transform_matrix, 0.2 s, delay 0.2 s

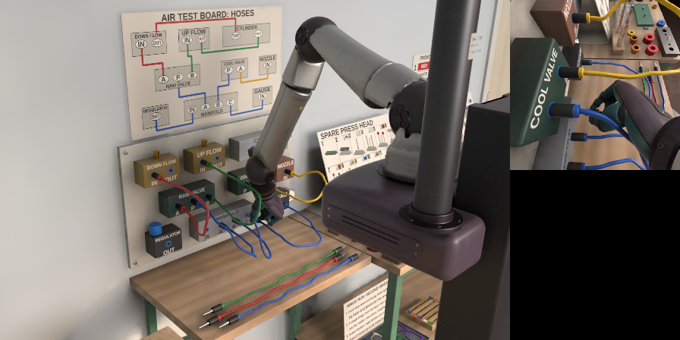R 613 -102 949, 58 15 -80, -25 -91 -34, 1, tips 11 36 124, 17 58 126, 7 45 63, -10 42 56, -22 42 51. Base. Camera -405 790 1604, 71 -61 -35, -66 -75 0
matrix: 0.780 -0.246 0.575 0.613 -0.395 -0.907 0.148 -0.102 0.485 -0.342 -0.805 0.949; gripper: 0.001; thumb: 0.011 0.036 0.124; index: 0.017 0.058 0.126; middle: 0.007 0.045 0.063; ring: -0.010 0.042 0.056; little: -0.022 0.042 0.051
base: 0.000 0.000 0.000

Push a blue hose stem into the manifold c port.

matrix: 0.781 -0.247 0.573 0.627 -0.395 -0.907 0.147 -0.102 0.483 -0.341 -0.806 0.950; gripper: 0.000; thumb: 0.020 0.072 0.106; index: 0.023 0.021 0.105; ring: -0.010 0.043 0.056
